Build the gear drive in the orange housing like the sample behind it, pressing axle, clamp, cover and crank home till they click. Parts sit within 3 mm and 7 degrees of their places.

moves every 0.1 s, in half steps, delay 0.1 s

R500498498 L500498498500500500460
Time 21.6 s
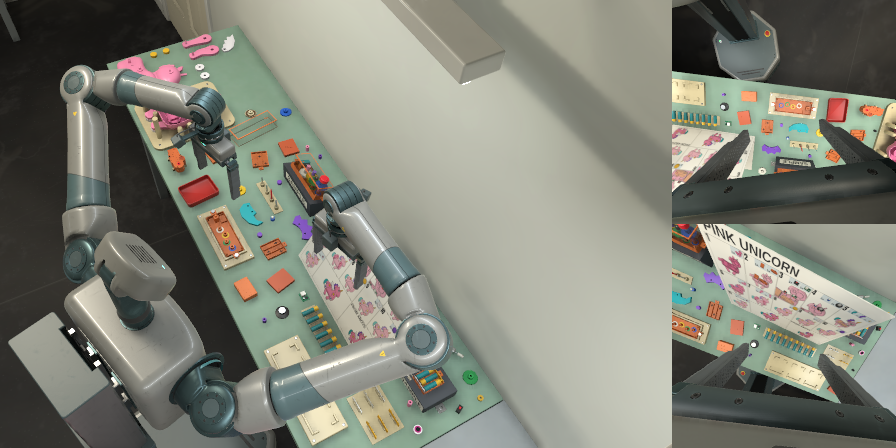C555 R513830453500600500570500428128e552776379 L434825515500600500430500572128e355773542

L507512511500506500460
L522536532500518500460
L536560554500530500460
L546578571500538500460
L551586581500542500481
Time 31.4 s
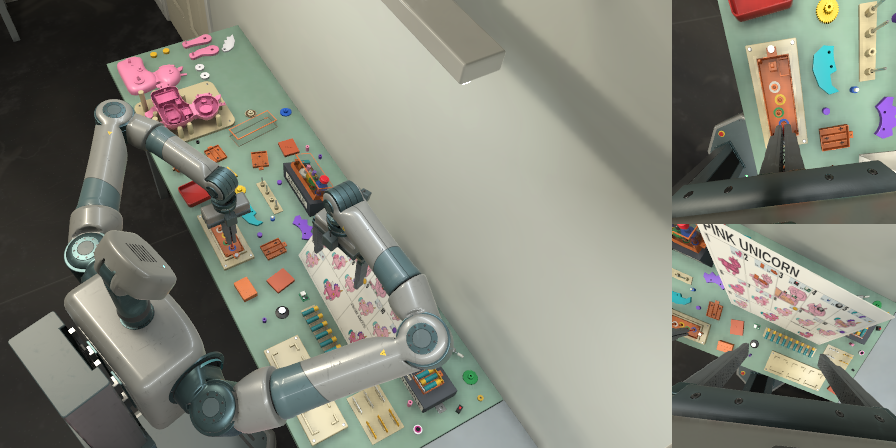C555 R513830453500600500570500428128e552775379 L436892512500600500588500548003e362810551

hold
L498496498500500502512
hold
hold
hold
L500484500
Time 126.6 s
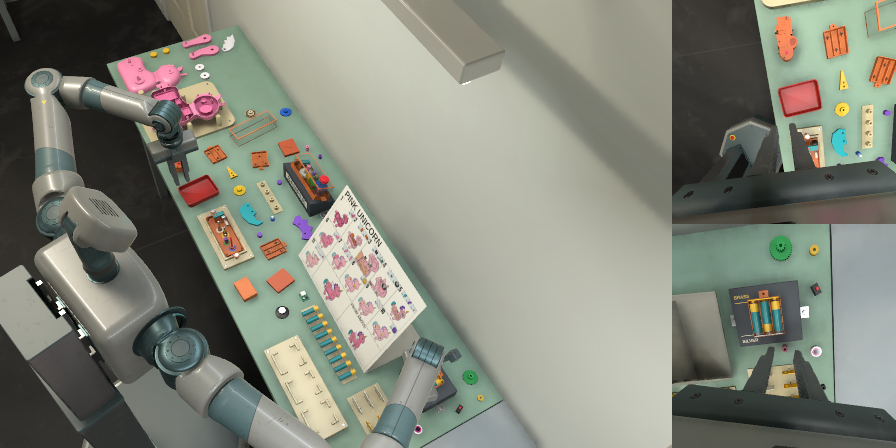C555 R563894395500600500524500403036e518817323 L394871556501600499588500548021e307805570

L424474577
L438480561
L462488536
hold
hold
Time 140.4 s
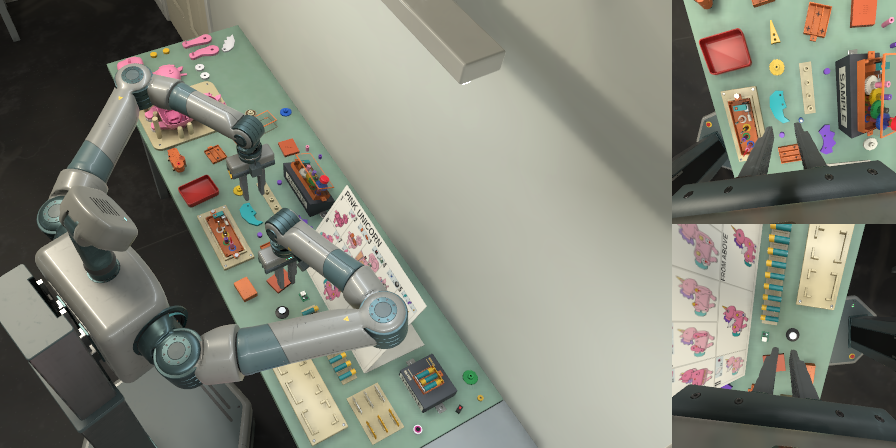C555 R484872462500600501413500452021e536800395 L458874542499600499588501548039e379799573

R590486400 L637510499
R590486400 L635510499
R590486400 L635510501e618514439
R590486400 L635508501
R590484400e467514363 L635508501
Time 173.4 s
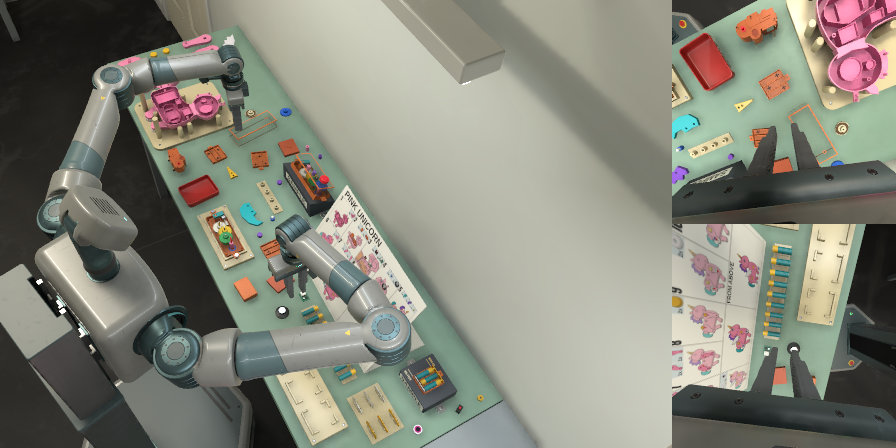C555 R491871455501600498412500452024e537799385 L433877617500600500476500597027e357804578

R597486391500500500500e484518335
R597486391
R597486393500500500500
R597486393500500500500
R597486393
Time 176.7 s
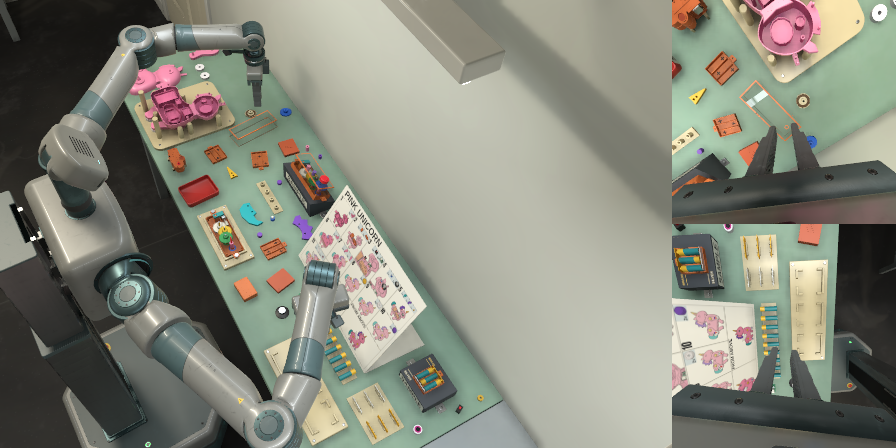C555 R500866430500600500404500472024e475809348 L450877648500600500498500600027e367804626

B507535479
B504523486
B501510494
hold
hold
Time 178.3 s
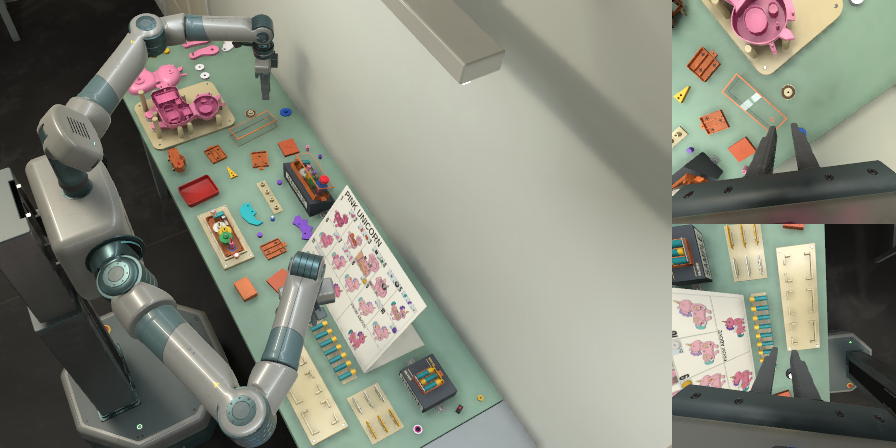C555 R495866433500600500403500476024e467809353 L454876653500600500502500600027e371804635

L583536543497500490500
L566564533499500492500
L539586522
L513588511502500496500e529548487
L502572504
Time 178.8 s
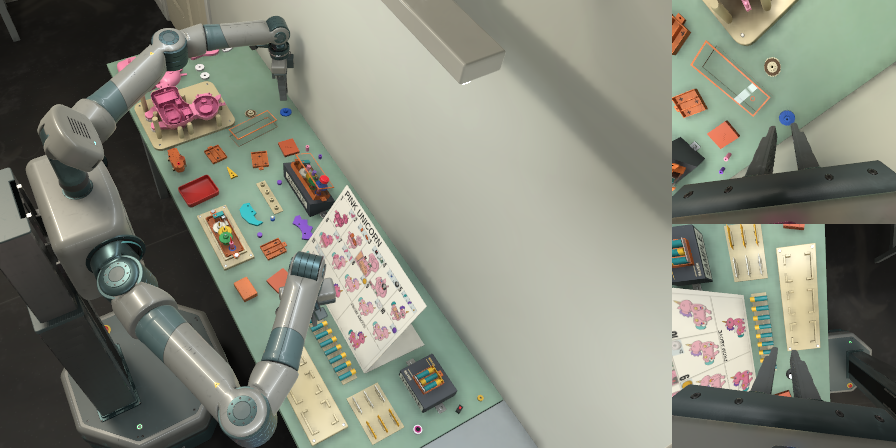C555 R495866433500600500403500476024e467809353 L469888661506600498502502600027e387814628

L498544500
L498522500
hold
L498502500
hold
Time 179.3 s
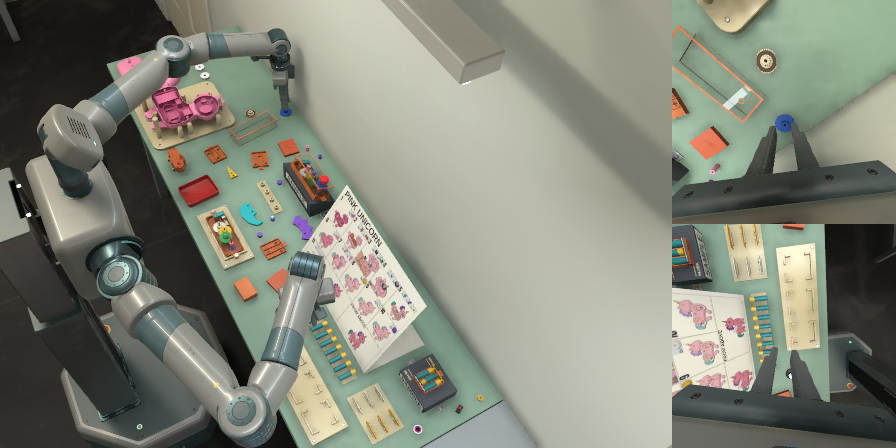C555 R495866433500600500403500476024e466809353 L469896661507600498502502600027e388817628

hold
hold
L498514500
L498528500
L496538500
L498536502
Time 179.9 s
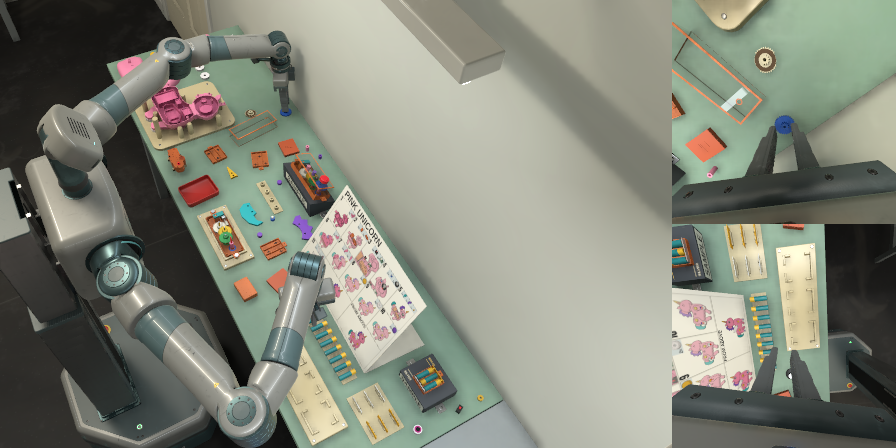C555 R495866433500600500403500476024e467809353 L470900661507600498502502600027e388819627

L496524500
hold
hold
L498498500500500500473
hold
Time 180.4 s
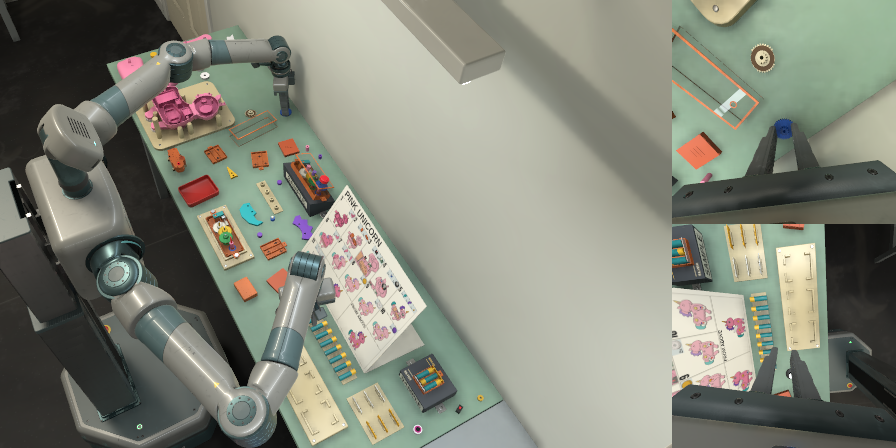C555 R495866433500600500403500476024e467809353 L469903662507600498502502600025e388821627

hold
hold
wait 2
L498462498
L496424498
L496386498e496440502
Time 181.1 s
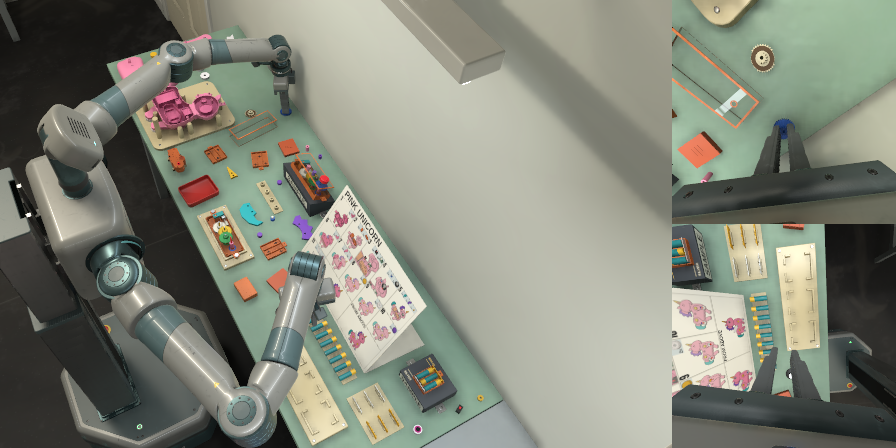C555 R495866433500600500403500476024e467809353 L470898662507600498502502600013e388819627

L495372492e498434502
L490382467500506500500e479434508
L483408433500514500500
L473444398500522500500
L467470377498526500500
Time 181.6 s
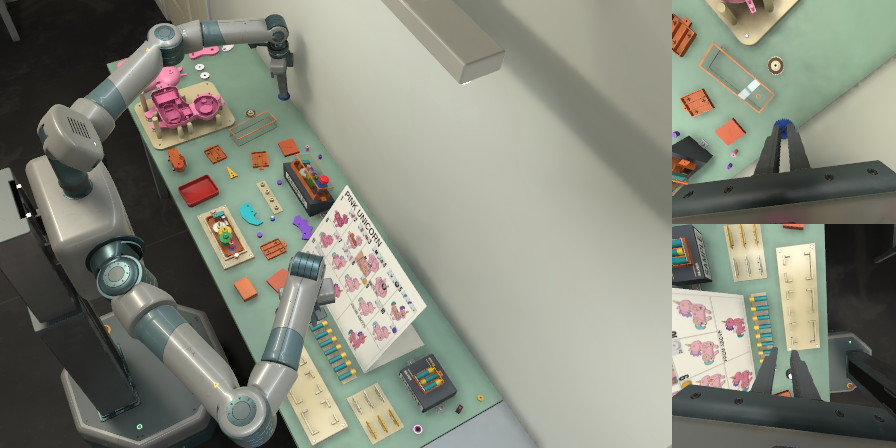C555 R495866433500600500403500476024e466809353 L468878655507600499507501600013e383808630

L463488365498528500500
L463496361498528502500e463488514
L465496359498528502500e475488509
L467496359498528502500e486488503
L464498357498528500500e496490500
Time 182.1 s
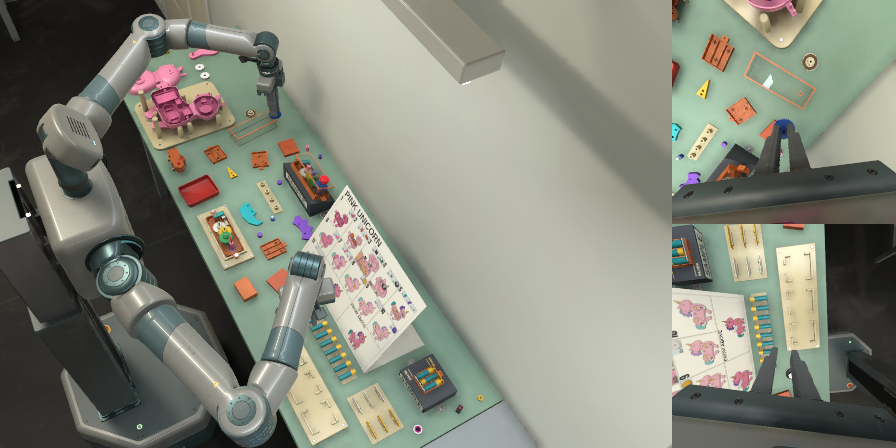C555 R495866433500600500403500476024e467809353 L462875628506600498526500597013e373803634

L465498359498528500500e502492498
L465496359498528500500e510492495
L465496359498528500500e523494489
L464498357498528500500e529492487
L464498357498528500500e538492482
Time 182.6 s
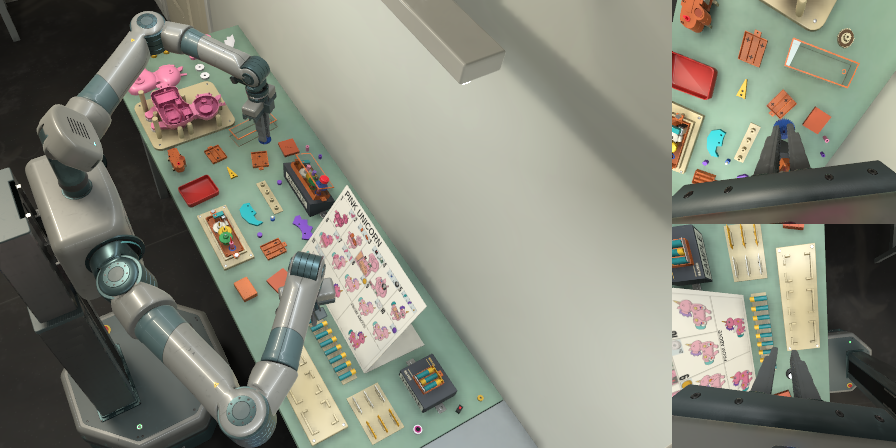C555 R495866433500600500403500476024e467809353 L455875596506600497546500589013e374800633

L465498359498530500500e546488477
L465496361498530500500e553490472
L465496361498530500500
L465496361498528500500
L465496361498528500500
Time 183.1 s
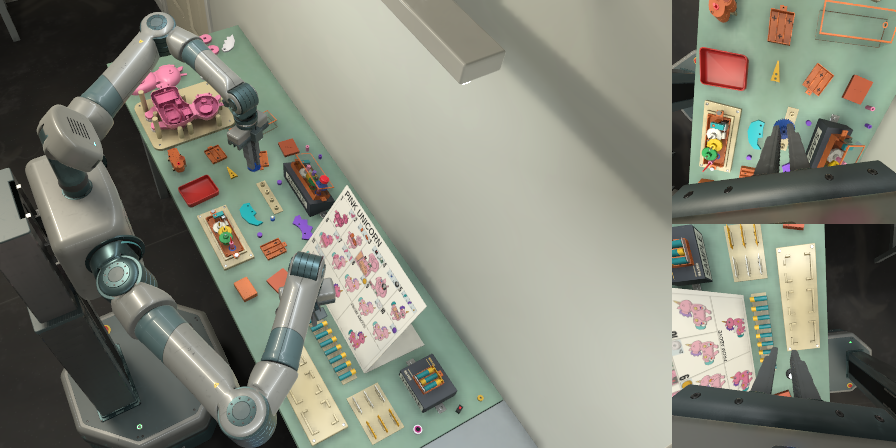C555 R495866433500600500403500476024e467809353 L448874566505600496564500577013e384798628

L465496361498528500500
L465496361500528500500
L465496361500528500500e587486432
L465496361500528500500e589484426
L465496361498528500500e588484418
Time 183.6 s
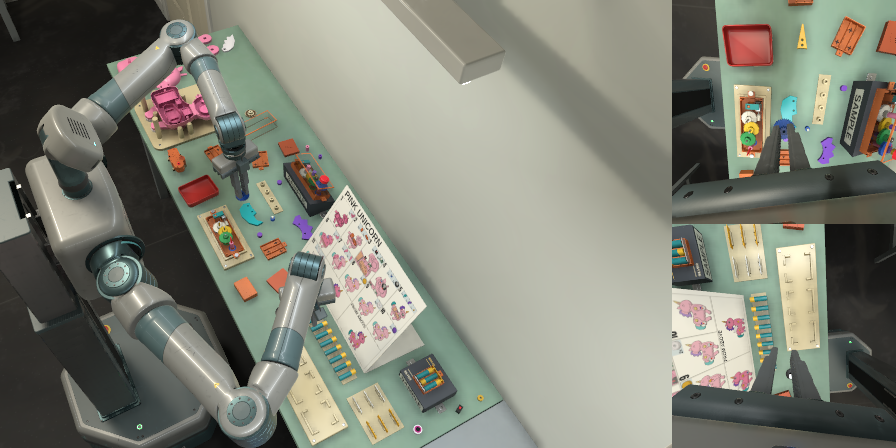C555 R495866433500600500403500476024e467809353 L442874537504600496578500563013e402795615

L463502363498528500500
L466510371498526500500
L473530402498520500500
L481546440498512500500
L489544475
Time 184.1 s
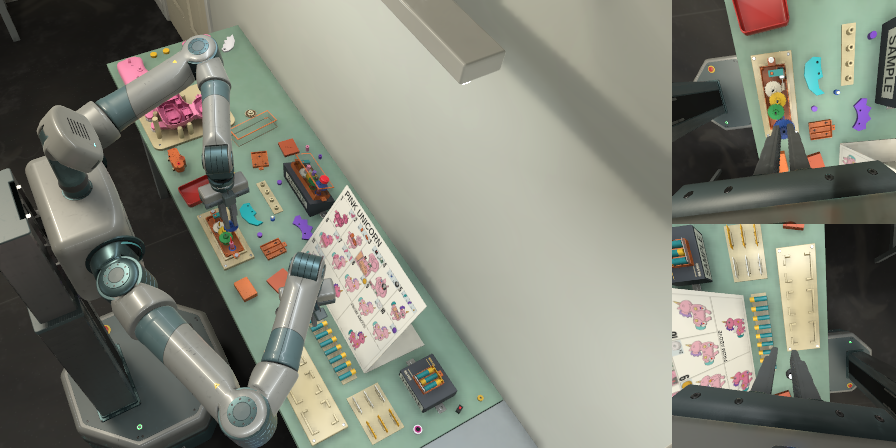C555 R495866432500600500403500476024e467809353 L437878513503600495587500549013e418796599

L495530492
L498514498
L498506498
hold
L496502500
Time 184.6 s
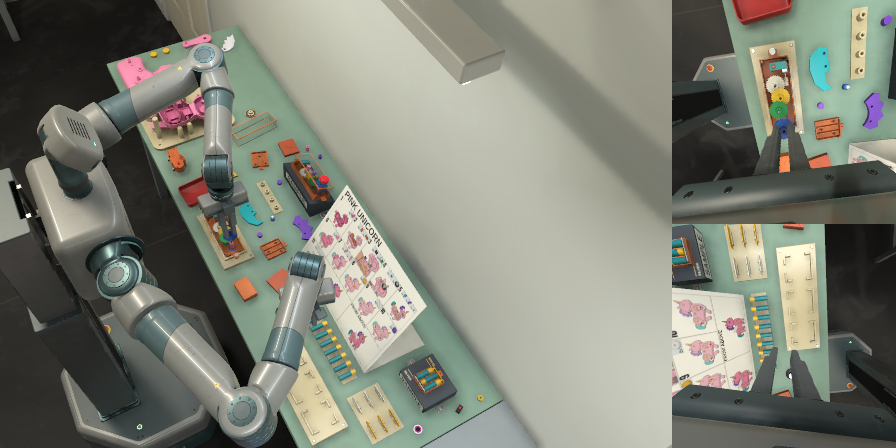C555 R495866433500600500403500476024e467809353 L436882512503600494588500548013e419799598

hold
hold
L498498502
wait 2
L498500500
L498506500
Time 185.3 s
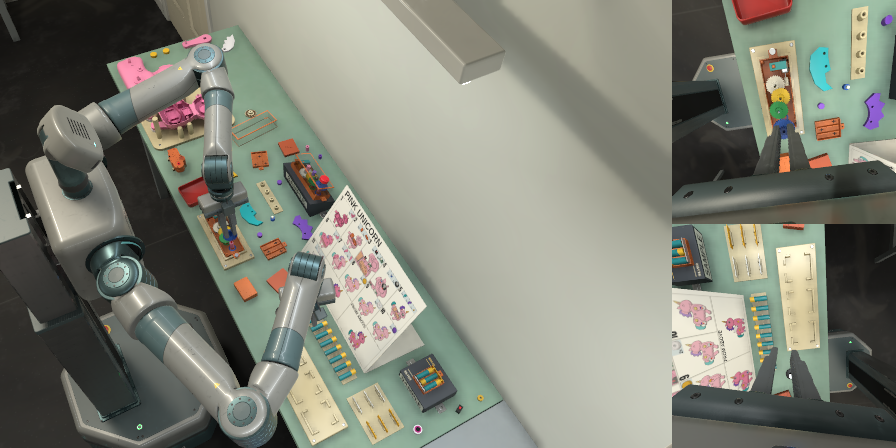C555 R495866433500600500403500476024e467809353 L436882512503600494588500548013e419799598

L498510500
L498512500
L498512500
L498512500
L496512500
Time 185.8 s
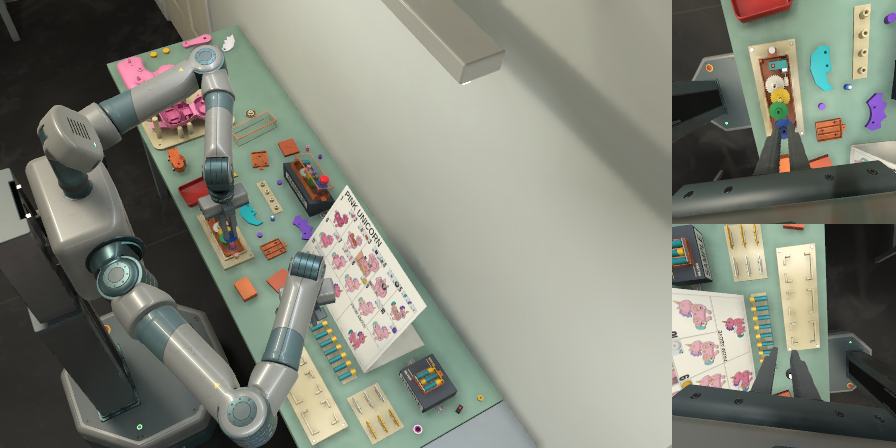C555 R495866433500600500403500476024e467809353 L436885512503600494588500548013e419801598

L496512500
L498514500
L498514500
L498514500
L498514500
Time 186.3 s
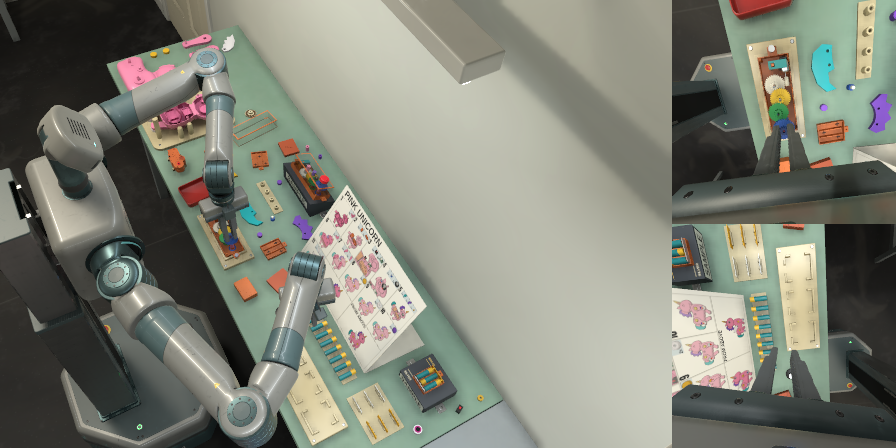C555 R495866433500600500403500476024e467809353 L436888512503600494588500548013e420803598

L498512500
L498512500
L498510502500500498500
L498508502
L498506500
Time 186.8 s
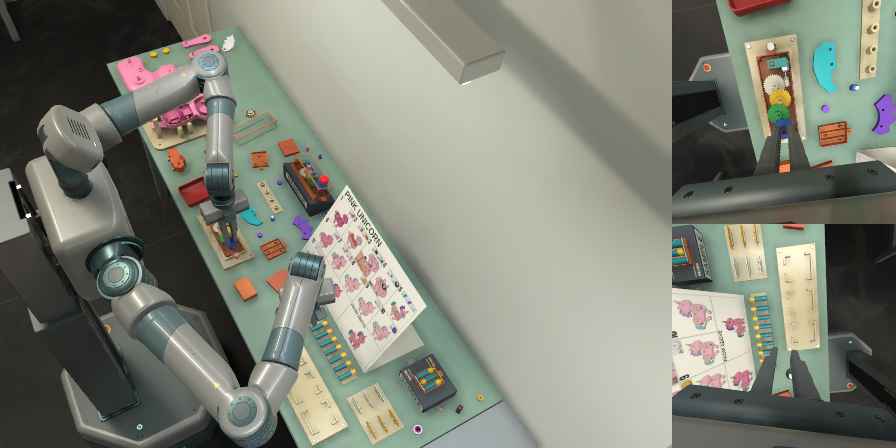C555 R495866433500600500403500476024e467809353 L436891512503600494588500548013e420805598

L498504500
L498504500
hold
hold
hold
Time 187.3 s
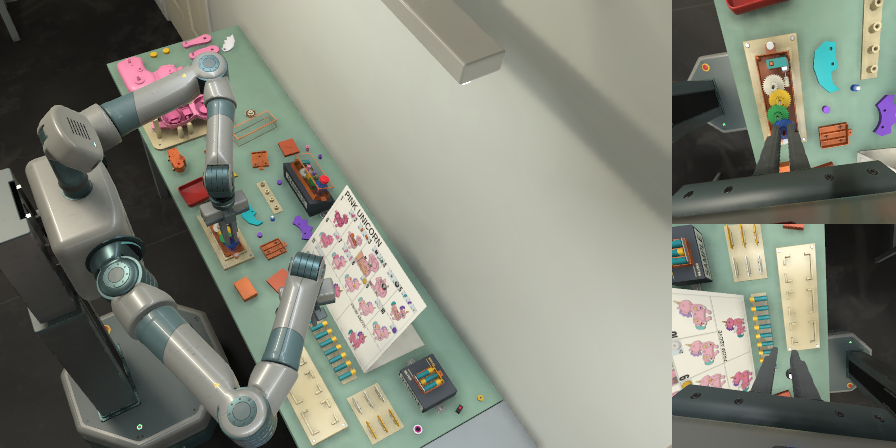C555 R495866433500600500403500476024e467809353 L436892512503600494588500548013e420806598

hold
L498498500500500500511
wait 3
L496492500
L496468500
L499444508
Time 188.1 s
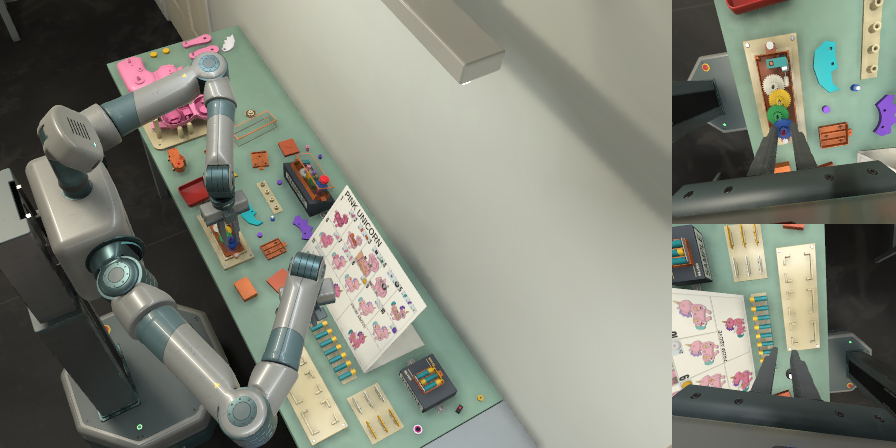C555 R495866433500600500403500476024e467809353 L436891512503600494588500548024e420806598

L505426526500496500500
L512430553500490500500
L522452588500482502500e440466563
L529476616500478502512
L535492633502474502500
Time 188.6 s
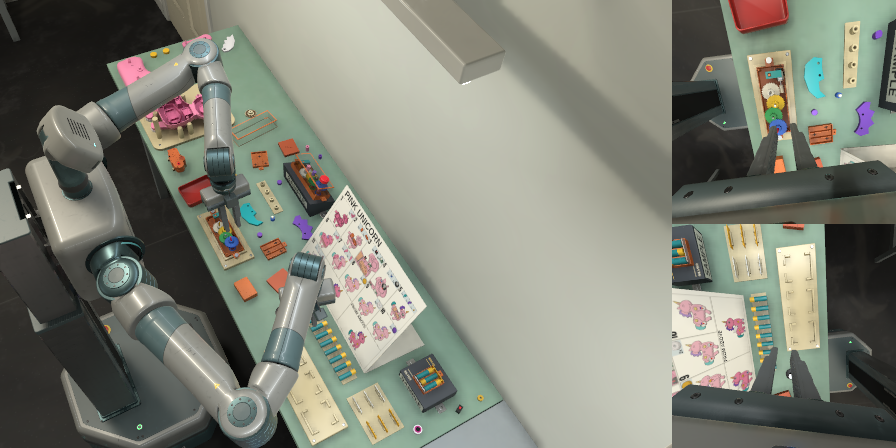C555 R495866433500600500403500476024e467809353 L439879522503600494584500554024e411797608

L535498639502474502500
L537498641502474502500
L537498641502474502500
L539498639502472502500
L539500639502472502500e440502541
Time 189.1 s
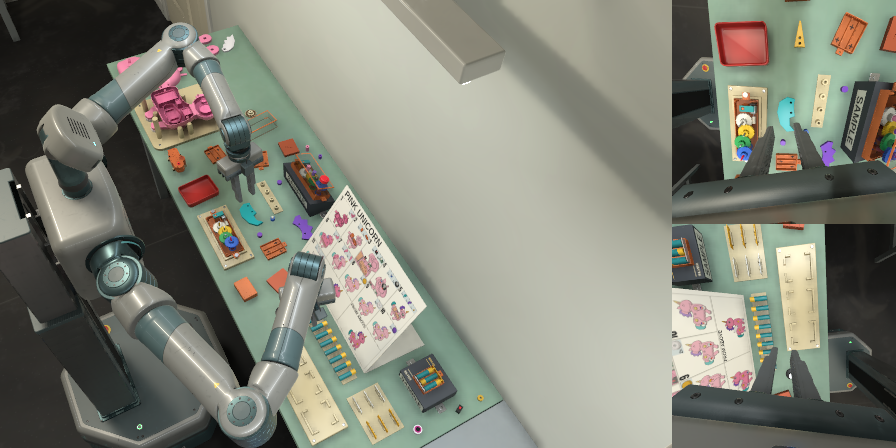C555 R495866433500600500403500476024e467809353 L446879547503600495574501567036e397798620

L545500638504472502500e449504534
L553498635504472502500e462504524
L560498630504472502500e483510512
L570498625502472502500e500512502
L577498620502472502500e515508492
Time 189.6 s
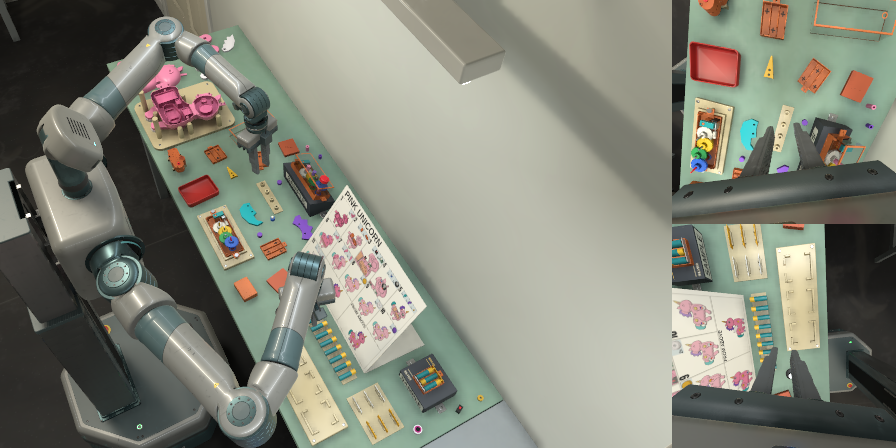C555 R495866433500600500403500476024e467809353 L458879578501600497558502582036e386800627

L587498613504472500500
L594498608504474500500
L598498604504474500500
L600498602504474500500
L595510596504474500500e573522448
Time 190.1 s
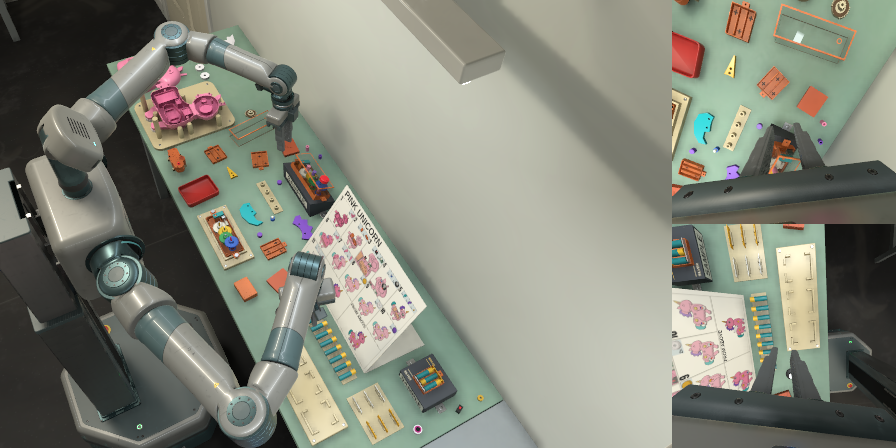C555 R495866433500600500403500476024e467809353 L476878602500600498540502591036e395803622

L579538582504478500500e569536448
L559568560504484498500e564546455
L534582535
L516576514504496498500
L504550504
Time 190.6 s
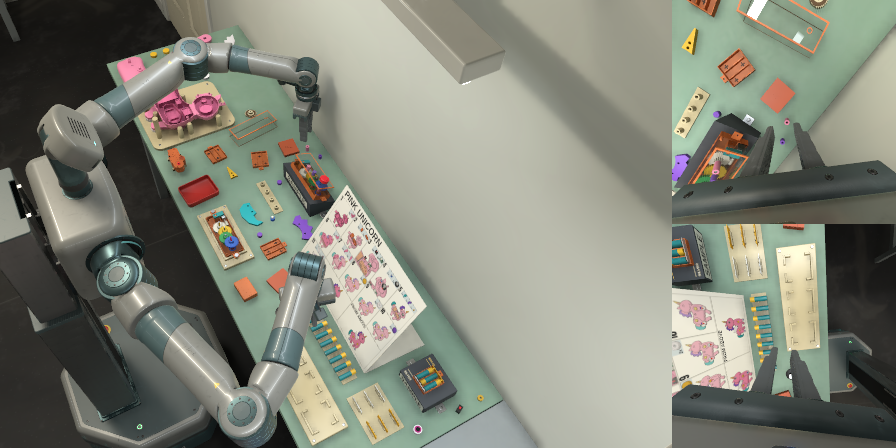C555 R495866433500600500403500476024e467809353 L490889617500600499528501596036e405811615

L500526498
hold
hold
hold
hold
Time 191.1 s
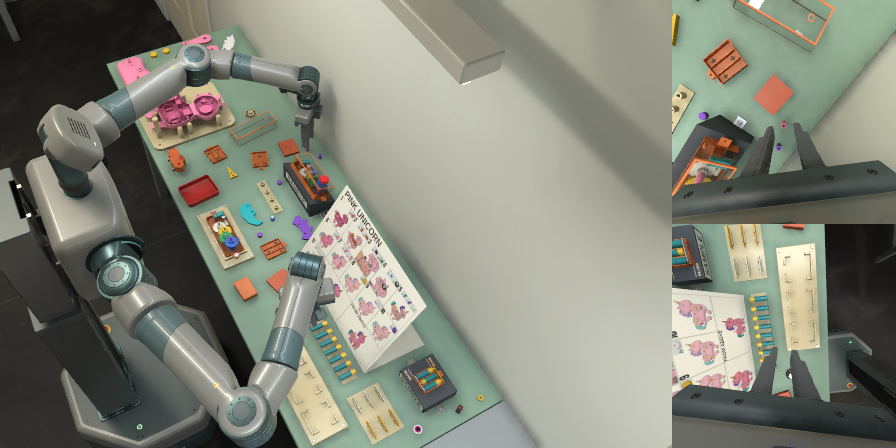C555 R495866433500600500403500476024e466809353 L490894617500600500528500596036e405813615

L498502500500484500488
L496508500500468500500
L496518500500458500500
L496528500500460500500
L498538500500472500500
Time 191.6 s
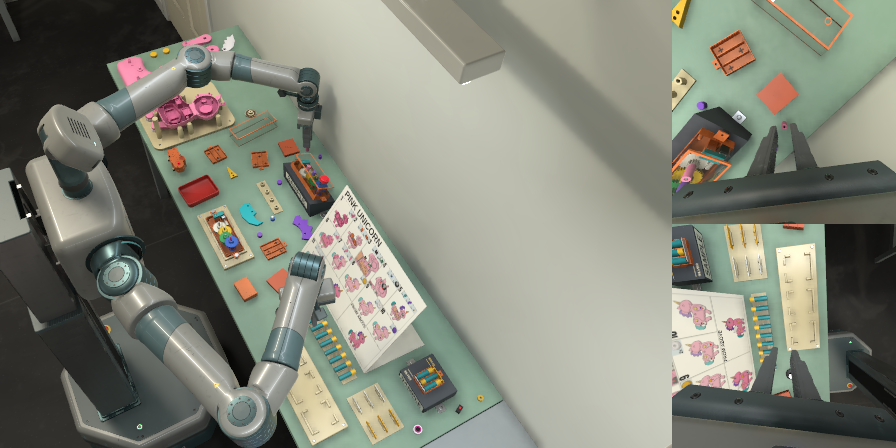C555 R495866433500600500403500476024e467809353 L490897617500600500509500600024e406815615

L498544500
L498534500
hold
hold
L496498500500500498476
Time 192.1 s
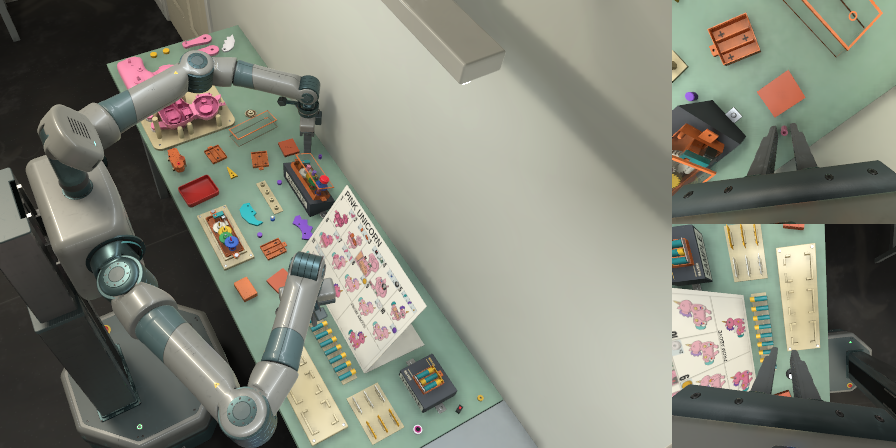C555 R495866433500600500403500476024e467809353 L490903617500600500503500600024e406818614

hold
hold
hold
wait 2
Re505500506 L498464500e508478495
L498428500e504456498
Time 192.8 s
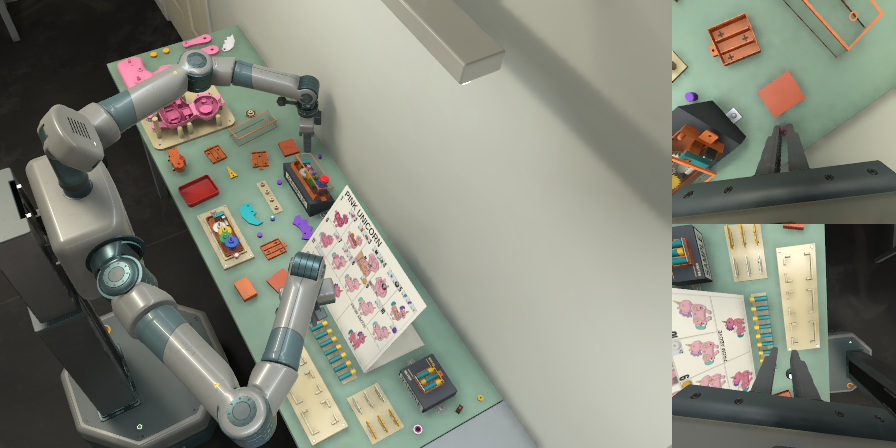C555 R495866433500600500403500476024e467809353 L490903617500600500503500600011e406818614

L496390496
L485380488500504500500
L460402464498514500500
L431436439498524502500
L409468419498532502500e442468542
